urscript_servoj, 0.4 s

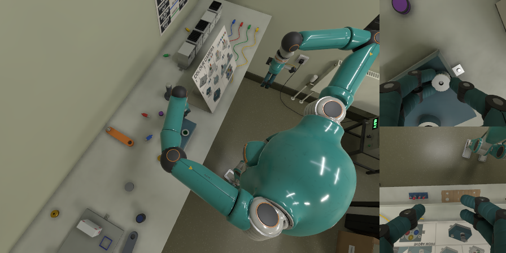R joints 106 112 -81 134 111 -88 -61, 300 -355 241, -1 0 -100, -25 97 1, 49, tips 0 -34 145, 12 33 147, -12 32 147. L joints 97 31 -80 69 -90 83 -54, 549 34 86, 0 1 -100, -37 -93 0, 17, tips 0 17 145, 12 -18 146, -12 -16 146. Torso joints 464. Base. Camera 250 337 969, 24 -31 -92, -77 -64 2
servoj([1.8535, 1.9580, -1.4125, 2.3338, 1.9426, -1.5352, -1.0565]) # right
rq_move(155) # right
set_thumb([0.000, -0.034, 0.145]) # right
set_index([0.012, 0.033, 0.147]) # right
set_middle([-0.012, 0.032, 0.147]) # right
servoj([1.6962, 0.5363, -1.3879, 1.2015, -1.5630, 1.4429, -0.9399]) # left
rq_move(220) # left
set_thumb([0.000, 0.017, 0.145]) # left
set_index([0.012, -0.018, 0.146]) # left
set_middle([-0.012, -0.016, 0.146]) # left
set_torso([0.464])
set_base([0.000, 0.000, 0.0000])

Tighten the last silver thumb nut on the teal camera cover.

rq_move(154) # right
set_index([0.012, 0.033, 0.146]) # right
set_middle([-0.012, 0.033, 0.147]) # right
servoj([1.6977, 0.5370, -1.3870, 1.2015, -1.5612, 1.4448, -0.9482]) # left
rq_move(202) # left
set_thumb([0.000, 0.023, 0.144]) # left
set_index([0.012, -0.023, 0.146]) # left
set_middle([-0.012, -0.021, 0.145]) # left
